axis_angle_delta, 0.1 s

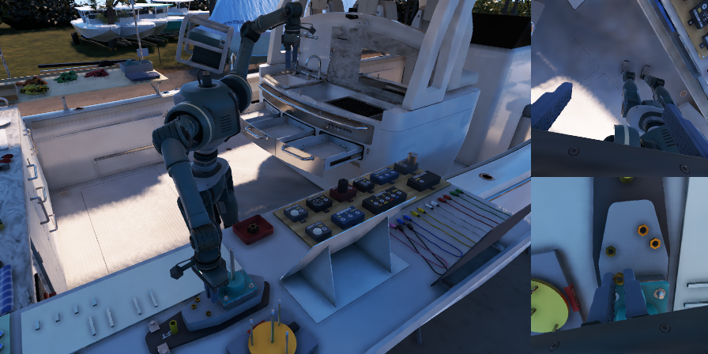R 343 -679 98, 0 1 -100, -86 51 0, 12. L 312 276 536, 0 0 -100, 0 -100 0, 110. Base. Camera 689 -1257 865, -27 82 -51, 95 31 0

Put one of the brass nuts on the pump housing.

right position: 2.3 0.6 3.7; rotation: -0.05 -0.06 -1.00 1.5; gripper: 0.7
left position: 0.0 0.0 0.0
base: 0.0 0.0 0.0
